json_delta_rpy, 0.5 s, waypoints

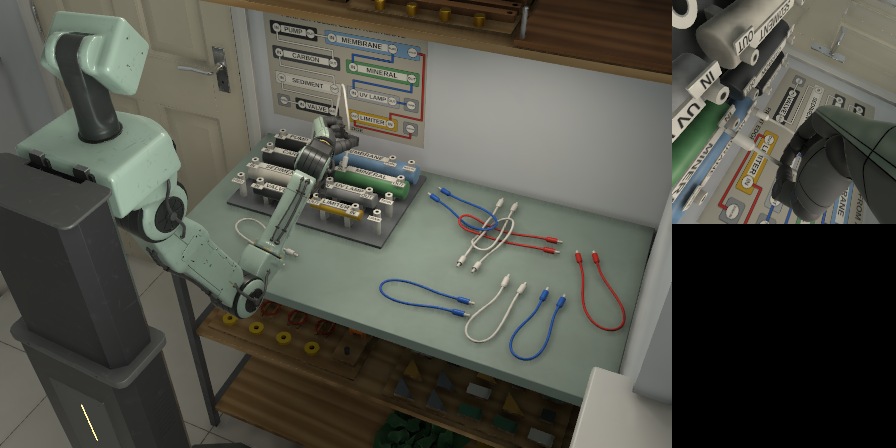R 793 -28 175, 89 -38 -25, 39 92 0, 0, tips 23 47 128, 25 63 130, 8 54 76, -13 51 67. Base. Camera -627 -809 1249, 65 39 -65, 48 -88 -4

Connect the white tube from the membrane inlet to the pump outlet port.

{"arm": {"position": {"x": 22.6, "y": 10.7, "z": -7.5}, "rotation": {"roll": 0.9, "pitch": 1.2, "yaw": -4.5}, "thumb": {"thumb_x": 3.7, "thumb_y": 23.8, "thumb_z": -15.7}, "index": {"index_x": 5.0, "index_y": -22.2, "index_z": -16.3}, "middle": {"middle_x": 0.0, "middle_y": 0.0, "middle_z": -0.1}, "ring": {"ring_x": 0.0, "ring_y": 0.1, "ring_z": 0.0}}}
